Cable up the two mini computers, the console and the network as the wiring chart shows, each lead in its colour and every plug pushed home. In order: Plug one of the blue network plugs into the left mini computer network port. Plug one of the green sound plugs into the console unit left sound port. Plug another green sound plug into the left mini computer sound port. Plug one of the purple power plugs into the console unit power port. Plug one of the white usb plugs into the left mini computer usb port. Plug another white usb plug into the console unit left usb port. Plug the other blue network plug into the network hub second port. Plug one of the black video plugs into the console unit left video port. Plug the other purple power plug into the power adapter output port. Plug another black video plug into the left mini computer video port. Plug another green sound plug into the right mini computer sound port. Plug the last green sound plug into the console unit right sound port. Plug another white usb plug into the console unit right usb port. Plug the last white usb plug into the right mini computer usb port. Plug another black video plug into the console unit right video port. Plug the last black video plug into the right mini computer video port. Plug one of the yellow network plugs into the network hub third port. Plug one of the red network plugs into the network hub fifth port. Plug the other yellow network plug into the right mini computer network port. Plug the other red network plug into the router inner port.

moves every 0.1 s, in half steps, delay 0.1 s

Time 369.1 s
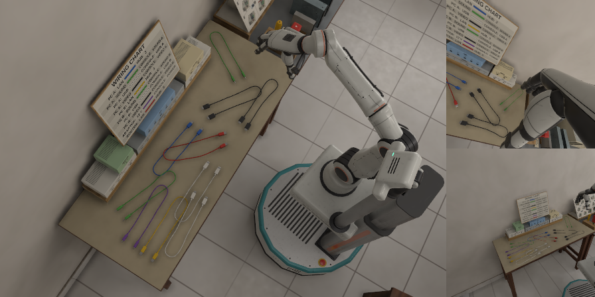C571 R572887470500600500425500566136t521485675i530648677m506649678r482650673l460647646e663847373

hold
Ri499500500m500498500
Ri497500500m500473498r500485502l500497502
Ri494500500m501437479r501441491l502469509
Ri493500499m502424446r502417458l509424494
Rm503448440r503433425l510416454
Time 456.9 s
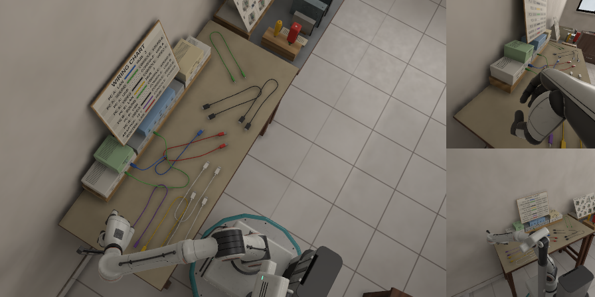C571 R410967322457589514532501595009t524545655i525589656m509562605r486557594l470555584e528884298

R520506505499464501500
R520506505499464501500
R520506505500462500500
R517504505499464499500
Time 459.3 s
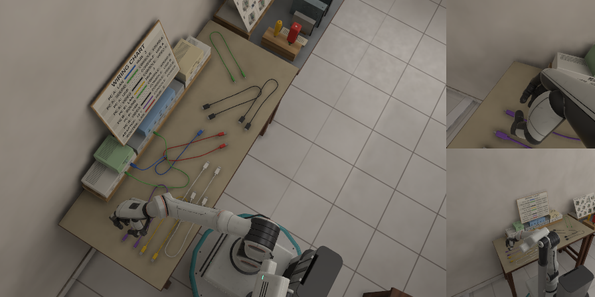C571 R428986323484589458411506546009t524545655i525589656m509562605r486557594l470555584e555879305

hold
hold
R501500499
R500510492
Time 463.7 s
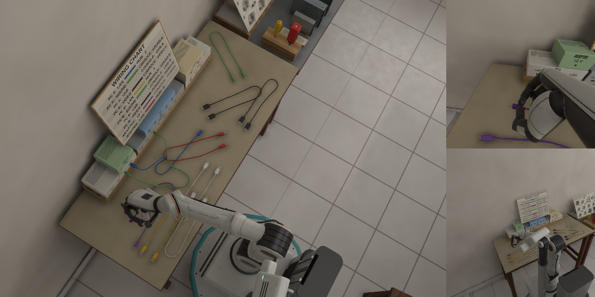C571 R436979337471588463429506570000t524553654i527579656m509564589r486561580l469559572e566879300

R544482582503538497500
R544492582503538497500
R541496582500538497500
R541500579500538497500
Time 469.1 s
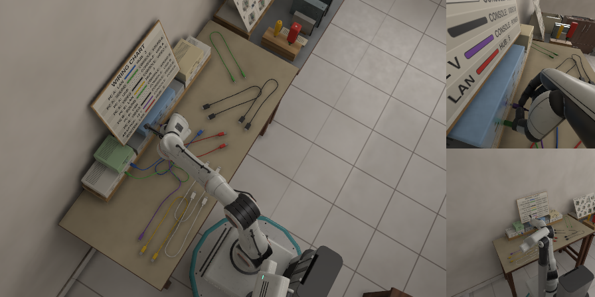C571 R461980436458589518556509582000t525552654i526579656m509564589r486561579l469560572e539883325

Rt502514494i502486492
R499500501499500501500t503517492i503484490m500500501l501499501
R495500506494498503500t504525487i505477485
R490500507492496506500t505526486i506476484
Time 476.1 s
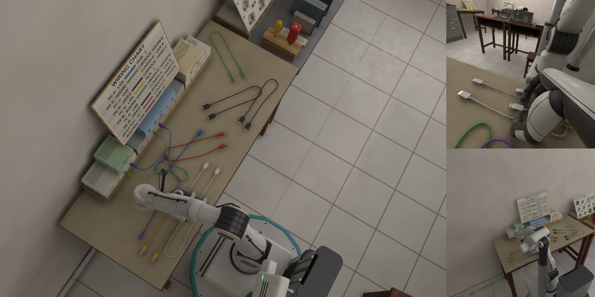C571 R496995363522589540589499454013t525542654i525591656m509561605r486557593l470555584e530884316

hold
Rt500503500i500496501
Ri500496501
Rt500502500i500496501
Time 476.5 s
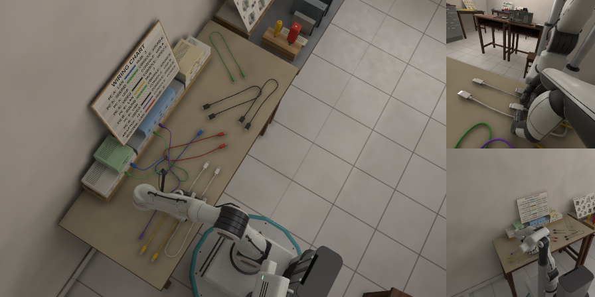C571 R496995363522589540589499454006t525547655i526587656m509561605r486557593l470555584e530884316

Rt499503500i500496500
Rt499503500i500496500
Rt500499500i499500500
Rt500503498i500496498m500500499r500500499l501500499
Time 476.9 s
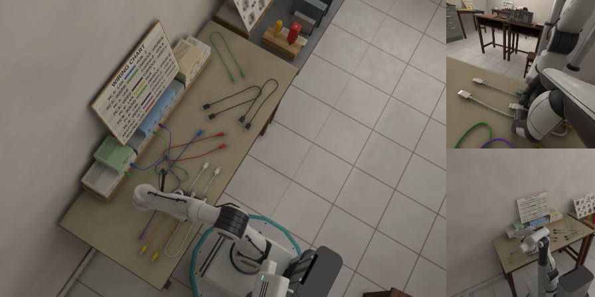C571 R496995363521589540589499454002t524549655i526582657m509561605r486557593l470555584e530884316

Rt501507497i502493497m500500496r500500496l501501496
Rt501510496i502491496m500500495
Rm500500495r500500496l501501496
Rm500500495r500500496l501501497
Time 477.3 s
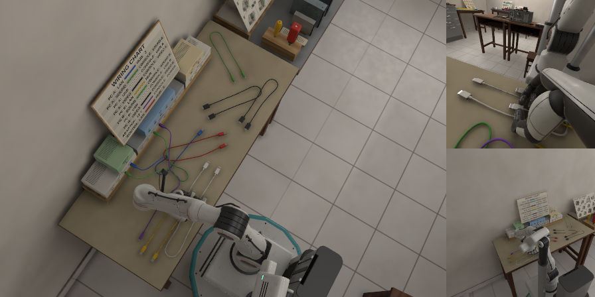C571 R496996363521589540589500454001t525549654i527581656m509561601r486557590l470556581e530884316

R503498500m500500496r500500496l501501497
Rm500500496r500501496l500501497
Rt500506498i500494498m500500496r500501496l500500497
Rt500504499i500496499m500500496r499501496l500501497
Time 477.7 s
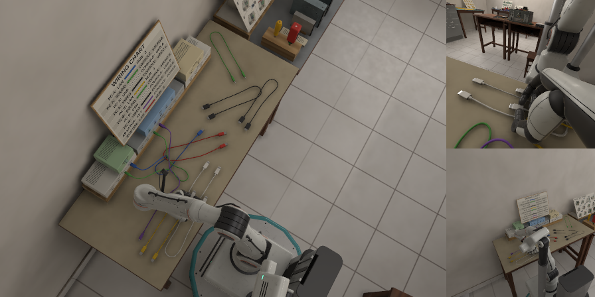C571 R496995363521589540589500454001t525549654i526581656m509562596r486558585l470558577e531884316

Rm500501496r499501497l500501497
Rt501505498i501495498r499502498
Rm500502498
Ri501496498m500501500
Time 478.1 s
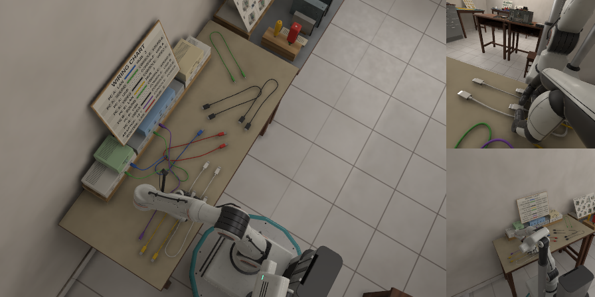C571 R496995363521589540589500454001t525549655i526581657m509563590r486559581l469559573e531884316

Rt500502499i500499499m500500503r500500502l501499502
Rt500497500i499506500m500498510l501499505
Rt500494501i499510500m500499512r500498507l500499507
Rt500493501i499509500m500500510l500499505
Rt499494500m499500506
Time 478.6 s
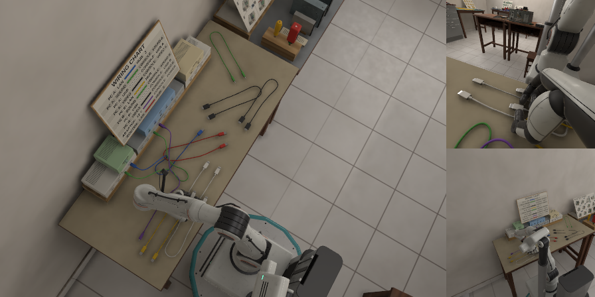C571 R496995363521589540589500454006t525546655i525586657m509561599r486559585l469557578e531884316

Rr500500503l500500502
Rt500497500m500500501r500500503l500500502
Rr500500503l500500502
R500498500t500499500r500500503l501500502
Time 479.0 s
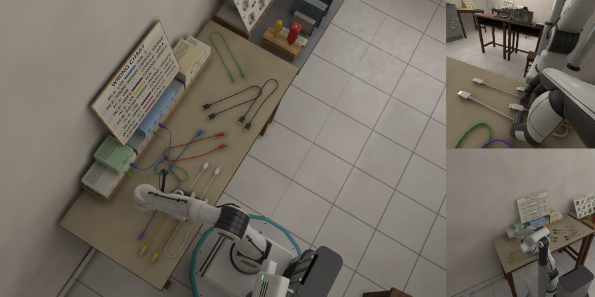C571 R496995363521589541589500454014t524541654i525591657m509561605r486558590l469557582e531884316

Rl501499502
Rt500501500r500499502
R501496499t499498500i499503500
R500478494t499491500i499509500
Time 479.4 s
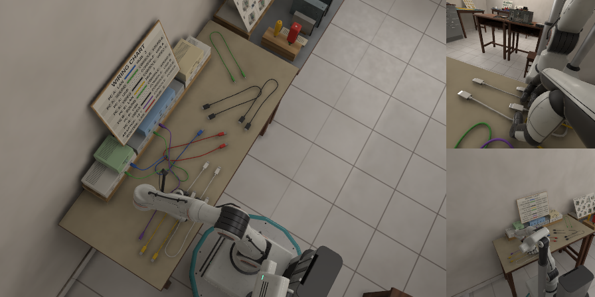C571 R496995363521589540589500454015t525540654i525591657m509562605r486557593l470556584e531884316

R495460487t497486507i497513507
R491458478t495487515i497516517
R488468475t498489519i498515519
R494484483t501489513i500510511
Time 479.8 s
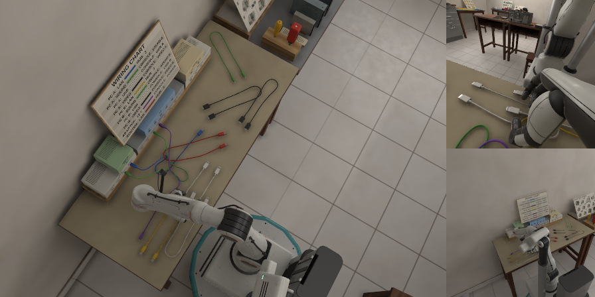C571 R494989360521589540589500454036t521527663i521607667m509562605r486557594l470556584e534883314

R500496494t501493507
hold
Rt502499501
Rt501499500
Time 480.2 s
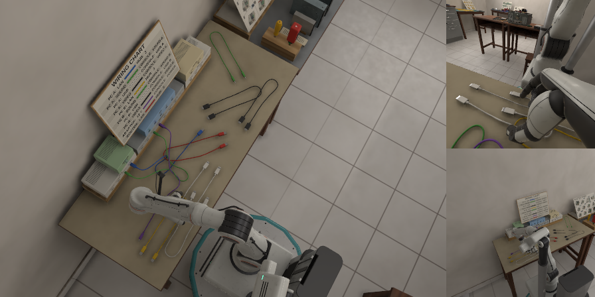C571 R493987358521589541589500454051t521516677i521617678m509562605r486557594l470556584e534883313

Rt500499499
hold
Rt499500500
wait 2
Rt500505499i500494496
Rt500509493i500488486
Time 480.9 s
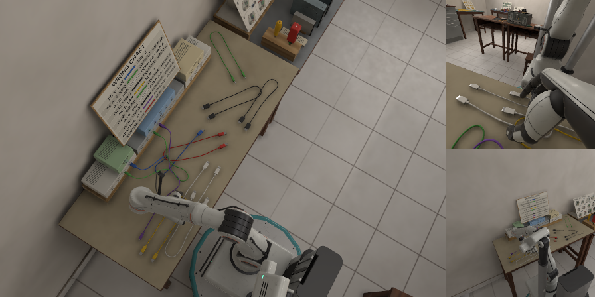C571 R493987358521589541589500454052t521516677i521616677m509562605r486557594l470556584e534883313

Rt500512484i502486480
Rt500508485i502490485
Rt500503491i502491493
Rt501506492i501491499
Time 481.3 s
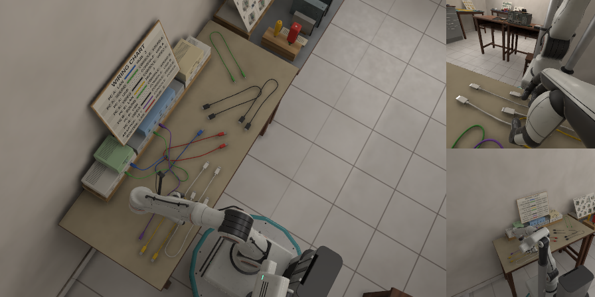C571 R493987358521589541589500454030t522529661i523599657m509562605r486557594l470556584e534883313

Rt502511494i500495500
Rt502510496i500497500
Rt501507499
Rt500501498i501492497m500500499r500501498l501500499
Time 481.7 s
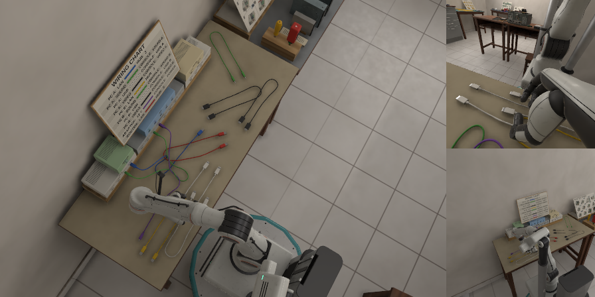C571 R493987358521589541589500454016t524540655i524592657m509562605r486557594l470556584e534883313

Rt500498500i500499500m500500501r500501500l501500500
Rt501500500i500499500m500500501
Rt501510498i501493498m500500497r500500498l500500498
Rt501502500i500501500m499500500r500500501l500500501
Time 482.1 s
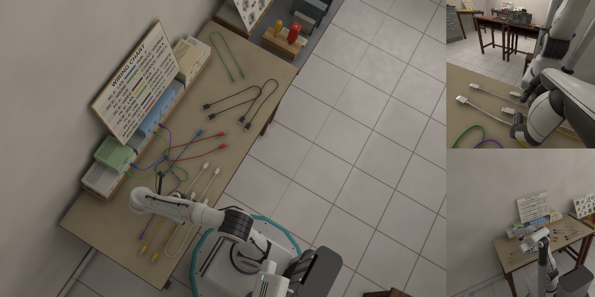C571 R493987358521589541589500454013t524541654i525589656m509561605r486557593l470556584e534883313

Rt500499501m500500501r500500501
hold
hold
R510514518
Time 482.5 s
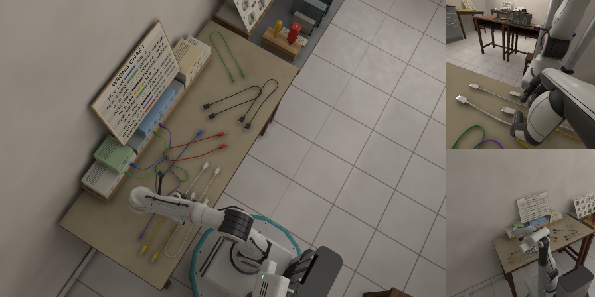C571 R493987358521589541589500454012t524542654i525590656m509561605r486557594l470556585e534883313

R518530533
R516540529
R509536514
R504522504
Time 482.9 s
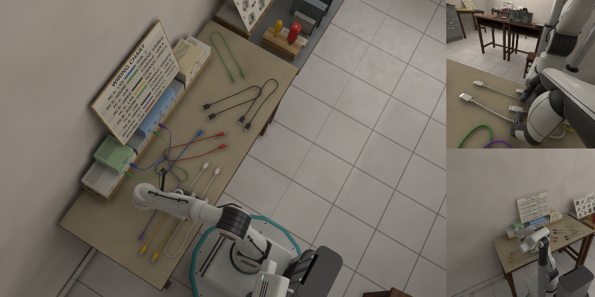C571 R496994363521589540589500454013t524542655i525590656m509561605r486557594l470556585e532884315

hold
hold
hold
hold
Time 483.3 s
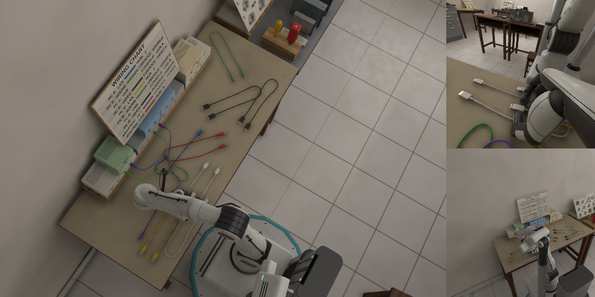C571 R496995364521589541589500454013t524542655i525590656m509561605r486557594l470556585e531884316

R500500500
hold
R501502501
hold
R503502500
hold
Rt500501500
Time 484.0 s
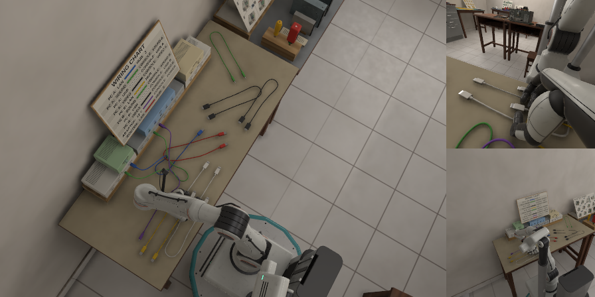C571 R496996364521589541589500454012t525542654i525590656m509561605r486557594l470556585e531884316

Ri500501501
hold
Rt500505500i500496500
Ri500495500
R503502500i500495500
Rt499503500i500495500
Ri500495500
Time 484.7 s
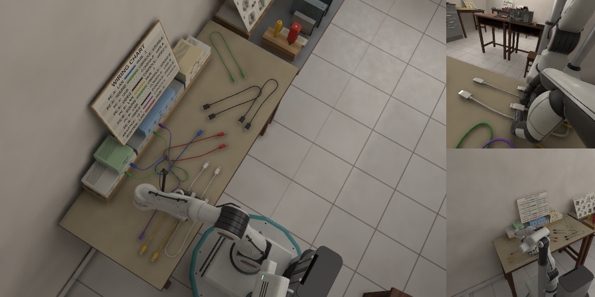C571 R496996364521589541589500454007t525546655i525587657m509561605r486557594l470556585e531884316

Rt499503500i500495500
Rt500504500i501495500
R503502500i500499500
Rt500503498i501497498m500500499r500500499l500500499
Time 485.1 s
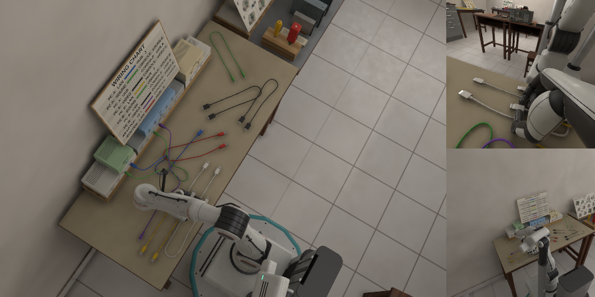C571 R496996364521589541589500454003t525547655i526581657m509561605r486557594l470556585e531884316

Rt500507497i501493496m500500496r500500496l500500496
Rt500509496i502490495m500499495l501500496
Rm500500495r500500496l501501496
Rm500500495r500500496l501501496
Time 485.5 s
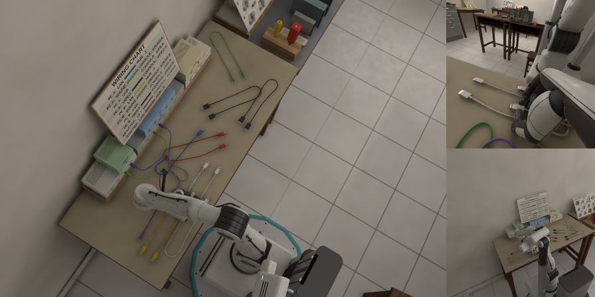C571 R496996364521589541589500454001t525548654i526580656m509561601r486557590l470556581e530884316

Rt500509497m500500495r500500496
Rm500500496r500501496l500501497
Rm500500496r500501496l500501497
Rm500500496r500501496l500501497
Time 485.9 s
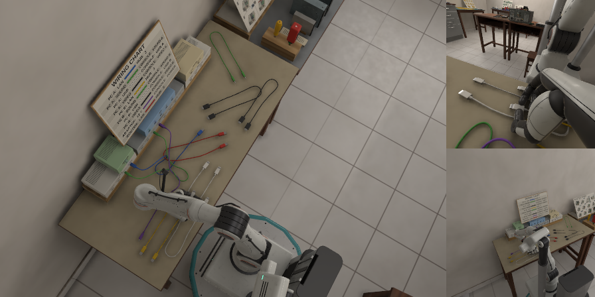C571 R496996364521589541589500454001t525548654i526580656m509561595r486558585l470558577e530884316

hold
Rm500501497r499501497l500501497
hold
Rm500502498r499502498
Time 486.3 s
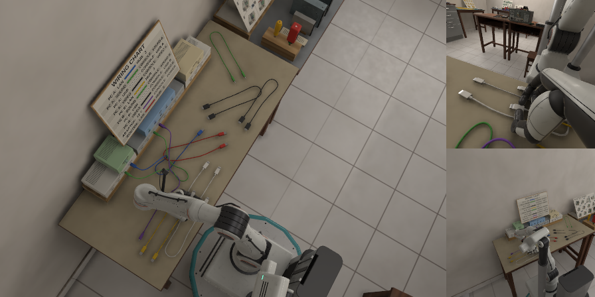C571 R496996364521589541589500454002t525548654i526580656m509562590r486559581l469559573e530884316

R500488500t501514495i502488494r500502499
R497468500500496500500t501515494i502486493r500502499
R487450499500488500500t501513494i502487493m500501500
R472438498500476500500t501511495i502488494
